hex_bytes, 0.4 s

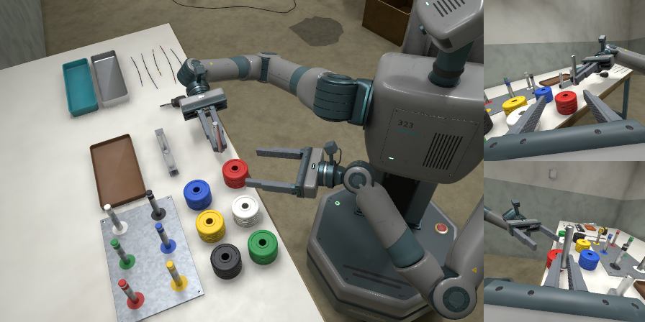R -130 792 735, 32 26 -91, -94 0 -33, 15. L -32 803 659, -95 12 28, 29 0 96, 95. Camera 875, -7 76 65, 100 9 0

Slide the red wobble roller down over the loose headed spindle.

800800800800800800FFF6E28029E78008008004BF
